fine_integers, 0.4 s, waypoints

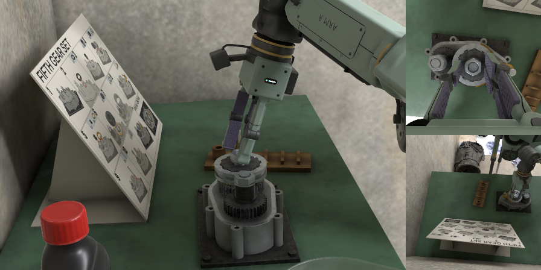R 498 156 133, 27 16 -95, 50 -87 0, 39. Base. Camera 196 985 527, 37 -84 -39, -92 -38 -5
49778,15556,13267,-29207,-7790,-4640,3904,0,0,0

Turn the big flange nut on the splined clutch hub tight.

49958,15618,13388,-30007,-9012,-576,3904,31,-20,2
